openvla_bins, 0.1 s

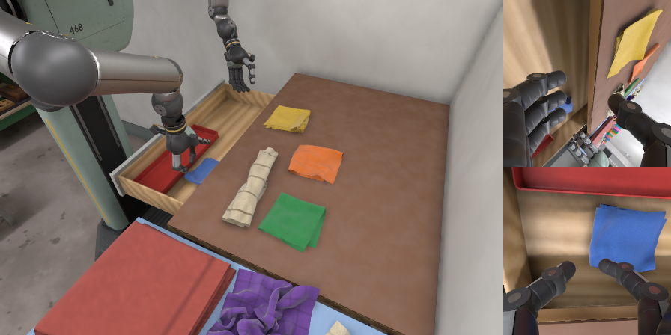R -195 -10 915, 6 66 75, 33 -72 61, 24, tips 0 -22 145, 23 103 129, 0 20 147, -23 101 131. L -17 -316 1135, 34 94 -8, 57 -27 -78, 44, tips 0 32 145, 23 -30 147, 0 -30 146, -23 -30 147. Base. Camera 1429, -2 -71 -70

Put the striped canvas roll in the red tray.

128 122 124 128 125 123 49 128 128 128 128 128 128 128 128 128 128 128 128 128 128 128 128 128 128 90 128 128 128 128 128 128 128 128 128 128 128 128 128 128 128
